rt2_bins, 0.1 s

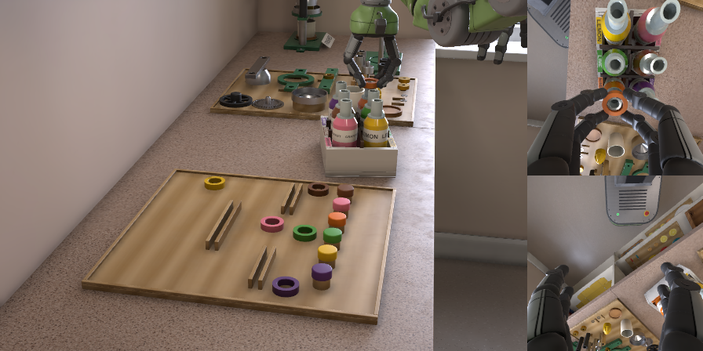R 356 -157 219, 0 0 -100, 0 100 0, 126, tips 18 -74 147, 18 74 147, -18 74 147, -18 -74 147. L 556 23 149, 0 2 -100, 66 75 2, 21, tips 19 18 146, 18 -19 146, -18 -17 145, -18 17 146. Base. Camera -437 1155 591, 70 -60 -40, -65 -76 0

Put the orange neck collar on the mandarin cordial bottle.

0 128 128 128 128 128 128 0 128 128 128 128 128 128 128 128 128 128 128 128 129 138 134 128 128 128 184 128 128 128 128 128 128 128 128 128 128 128 128 128 128 128
